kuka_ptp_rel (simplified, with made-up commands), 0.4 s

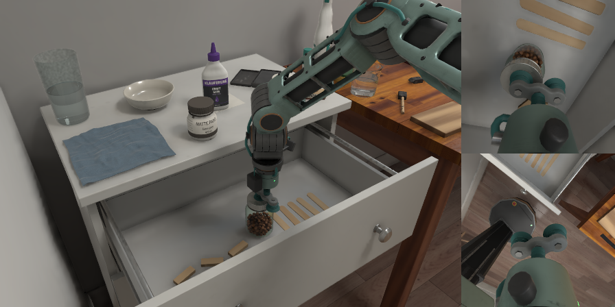R joints 139 2 61 104 44 -37 130, 450 38 1180, 4 12 -99, 93 -36 0, 40. L joints 96 -7 -40 78 -42 -15 124, 564 361 834, 0 -1 -100, -94 -33 1, 0. Torso joints 766. Camera -71 596 1443, 80 -19 -57, -25 -97 -3

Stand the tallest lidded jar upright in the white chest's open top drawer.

R: PTP_REL {A1 -0.06, A2 -0.11, A3 -0.05, A4 -0.19, A5 0.00, A6 -0.07, A7 -0.07}
L: PTP_REL {A1 -1.31, A2 0.56, A3 0.54, A4 -1.54, A5 0.63, A6 -0.01, A7 0.32}
